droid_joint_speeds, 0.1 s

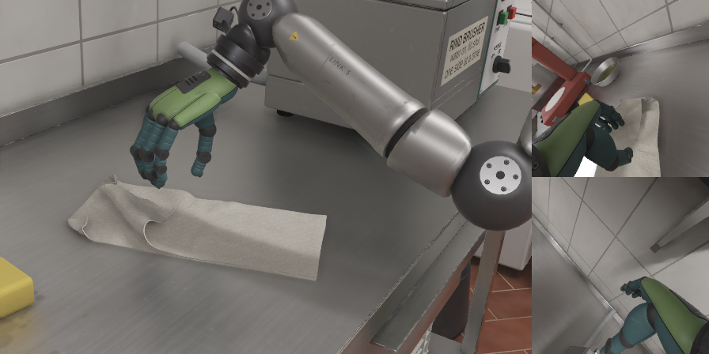R joints 98 16 -68 73 -120 93 -130, 662 -40 1239, 0 0 -100, 100 2 0, 96, tips 15 -12 123, 21 106 124, 4 106 125, -13 107 122, -28 104 102. L joints 33 31 -21 94 8 -93 54, 612 354 924, 1 1 -100, -77 -64 -2, 41, tips 15 -19 124, 21 -74 126, 4 -76 125, -13 -76 122, -28 -78 109. Camera 288 1147 1313, 23 -88 -42, -96 -28 7

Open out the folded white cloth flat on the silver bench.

[0.00, 0.00, 0.00, 0.00, 0.00, 0.00, 0.00, 0.00, 0.000, 0.000, 0.000, 0.000, 0.000, 0.000, 0.000, 0.000, 0.000, 0.000, 0.000, 0.000, 0.000, 0.000, 0.000, -0.03, -0.09, -0.04, -0.44, -0.24, 0.41, 0.16, 0.57, 0.000, 0.000, 0.000, 0.000, 0.000, 0.000, 0.000, 0.000, 0.000, 0.000, 0.000, 0.000, 0.000, 0.000, 0.000]
